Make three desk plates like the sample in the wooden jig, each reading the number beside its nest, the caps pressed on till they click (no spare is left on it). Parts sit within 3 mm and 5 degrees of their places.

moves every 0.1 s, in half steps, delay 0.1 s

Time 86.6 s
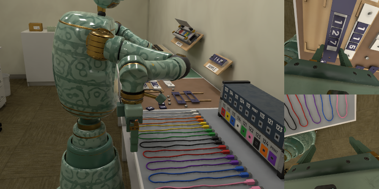C520 R495602426499600500515500401110e536556486 L508624657499600501599501515047e457546703

L508532497
L505526498
L503508499501502498500
hold
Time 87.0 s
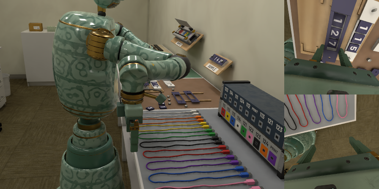C520 R495602426499600500515500401110e536556486 L509628656499600501599501515047e460548703

L498498499
hold
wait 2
L499502502
L499506502
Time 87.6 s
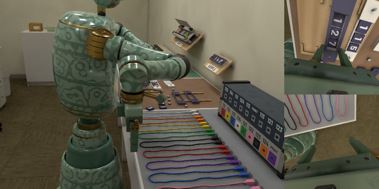C520 R495602426499600500515500401110e536556486 L509628656500600501599500514047e460548703

L497510501
L498510499
L500510500
L500510500
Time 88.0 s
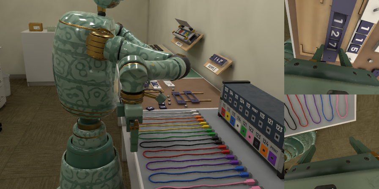C520 R495602426499600500515500401110e536556486 L508630657500600501599500514047e460548703

L500512500
L498512499
L498510499
L499506502
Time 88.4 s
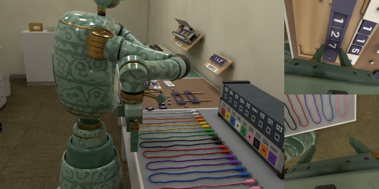C520 R495602426499600500515500401110e536556486 L509633657500600501599500514047e461549702

hold
hold
L500500500
hold
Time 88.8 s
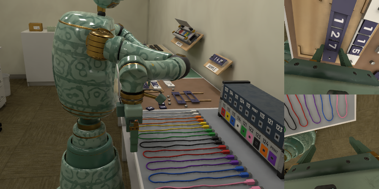C520 R495602426499600500515500401110e536556486 L508633657500600501599500514047e461549702

hold
hold
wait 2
L497482501
L497466501
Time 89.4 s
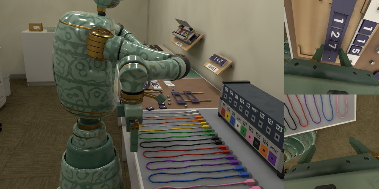C520 R495602426499600500515500401110e536556486 L509633656500600501599500514047e461549702

L500472500499500502500
L500488500
hold
hold
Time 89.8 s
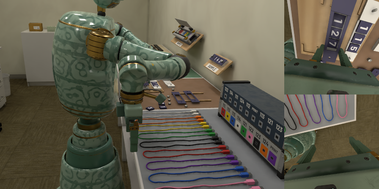C520 R495602426499600500515500401110e536556486 L508628657499600501599501514047e459548703

hold
L501502498
L501508498499500497500
L500510500
L500510500
